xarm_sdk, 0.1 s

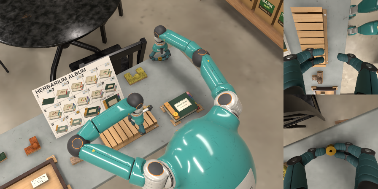R 652 -396 1, -2 1 -100, -51 -86 0, 19, tips 0 -20 130, 12 16 130, -12 16 131. L 346 74 154, -1 0 -100, -97 26 1, 30, tips 0 24 130, 12 -23 130, -12 -23 131. Base. Camera -264 577 1620, 42 -37 -83, -69 -72 -3
right.set_servo_cartesian([652.4, -396.3, 1.0, 179.8, 0.9, -30.4])
right.set_gripper_position(127)
right.move_thumb(0.0, -19.9, 129.9)
right.move_index(11.5, 16.2, 130.2)
right.move_middle(-11.5, 16.0, 130.6)
left.set_servo_cartesian([345.9, 73.6, 154.2, 179.6, -0.4, -105.1])
left.set_gripper_position(199)
left.move_thumb(0.0, 23.9, 129.8)
left.move_index(11.5, -22.6, 130.1)
left.move_middle(-11.5, -22.8, 130.7)
base.move(0.0, 0.0, 0.0)

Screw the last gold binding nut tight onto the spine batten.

right.set_servo_cartesian([652.5, -396.3, 1.0, 179.8, 0.9, -30.3])
right.set_gripper_position(117)
right.move_thumb(0.0, -19.6, 129.5)
right.move_index(11.5, 13.3, 130.1)
right.move_middle(-11.5, 15.8, 130.3)
left.set_gripper_position(202)
left.move_index(11.5, -22.7, 130.0)
left.move_middle(-11.5, -22.9, 130.6)
